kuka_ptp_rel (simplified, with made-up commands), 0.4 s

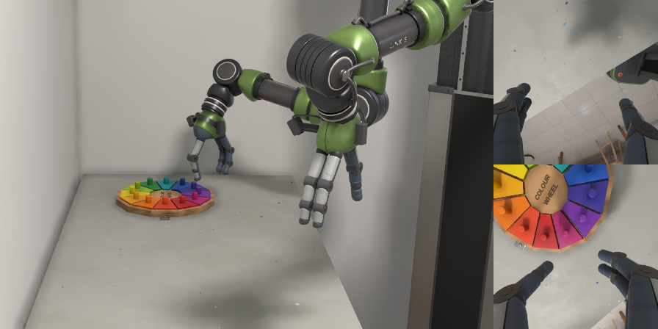R joints 84 -6 106 37 -89 110, 184 -574 100, -3 1 -100, -98 18 3, 66, tips 0 -42 146, 12 41 147, -12 41 147. L joints -16 75 3 11 -115 17, 682 29 276, 0 0 -100, -100 0 0, 126, tips 0 75 145, 12 -74 147, -12 -74 147. Torso joints 756. Base. Camera 1763 577 680, -80 -53 -28, -56 83 3

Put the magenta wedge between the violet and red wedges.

R: PTP_REL {A1 3.45, A2 -11.07, A3 14.08, A4 0.77, A5 -4.45, A6 -0.85}
R: GRIP(70.6)
L: PTP_REL {A1 -0.06, A2 -0.08, A3 0.17, A4 0.02, A5 -0.09, A6 0.09}
